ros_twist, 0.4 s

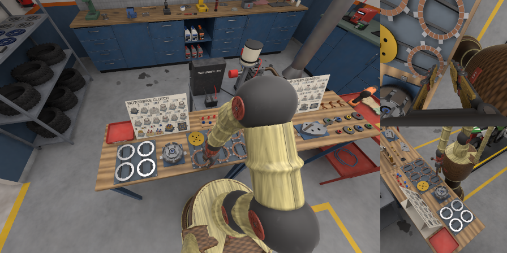R 323 4 54, 1 1 -100, -90 -44 -1, 36. Base. Camera 44 176 926, 55 -11 -83, -20 -98 0

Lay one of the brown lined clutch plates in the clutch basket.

twist: {linear: {x: 0.001, y: 0.001, z: -0.005}, angular: {x: 0.00, y: 0.01, z: 0.00}}
gripper: {position: 0.036}
cmd_vel: {linear: {x: 0.000, y: 0.000}, angular: {z: 0.000}}
